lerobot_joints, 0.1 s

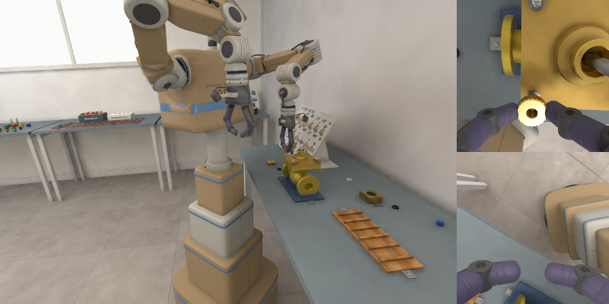R joints 132 35 -116 123 -71 27 8, 326 -249 316, 0 0 -100, -97 23 0, 18, tips 0 -18 131, 0 17 131. L joints 103 7 -111 110 -68 6 -28, 310 101 174, -1 1 -100, 76 -65 -2, 19, tips 0 18 145, 0 -18 146. Torso joints 638. Base. Camera 724 -770 504, -61 72 -34, 77 63 -5
{"right_j1.pos": 131.7, "right_j2.pos": 35.2, "right_j3.pos": -116.0, "right_j4.pos": 123.5, "right_j5.pos": -71.1, "right_j6.pos": 27.2, "right_j7.pos": 8.4, "right_grip.pos": 15, "right_thumb_x.pos": 0.0, "right_thumb_y.pos": -17.9, "right_thumb_z.pos": 130.6, "right_index_x.pos": 0.0, "right_index_y.pos": 17.0, "right_index_z.pos": 130.7, "left_j1.pos": 102.7, "left_j2.pos": 6.5, "left_j3.pos": -111.2, "left_j4.pos": 110.3, "left_j5.pos": -67.6, "left_j6.pos": 5.7, "left_j7.pos": -27.8, "left_grip.pos": 15, "left_thumb_x.pos": 0.0, "left_thumb_y.pos": 17.6, "left_thumb_z.pos": 144.7, "left_index_x.pos": 0.0, "left_index_y.pos": -18.5, "left_index_z.pos": 145.7, "t1.pos": 637.6, "forward.pos": 0.0, "left.pos": 0.0, "turn_left.pos": 0.0}

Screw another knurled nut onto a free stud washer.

{"right_j1.pos": 131.7, "right_j2.pos": 35.2, "right_j3.pos": -116.0, "right_j4.pos": 123.5, "right_j5.pos": -71.1, "right_j6.pos": 27.2, "right_j7.pos": 8.4, "right_grip.pos": 15, "right_thumb_x.pos": 0.0, "right_thumb_y.pos": -18.6, "right_thumb_z.pos": 130.6, "right_index_x.pos": 0.0, "right_index_y.pos": 17.1, "right_index_z.pos": 130.6, "left_j1.pos": 101.6, "left_j2.pos": 6.2, "left_j3.pos": -111.9, "left_j4.pos": 109.7, "left_j5.pos": -67.2, "left_j6.pos": 4.7, "left_j7.pos": -28.1, "left_grip.pos": 4, "left_thumb_x.pos": 0.0, "left_thumb_y.pos": -5.4, "left_thumb_z.pos": 132.9, "left_index_x.pos": 0.0, "left_index_y.pos": 17.6, "left_index_z.pos": 125.7, "t1.pos": 637.6, "forward.pos": 0.0, "left.pos": 0.0, "turn_left.pos": 0.0}
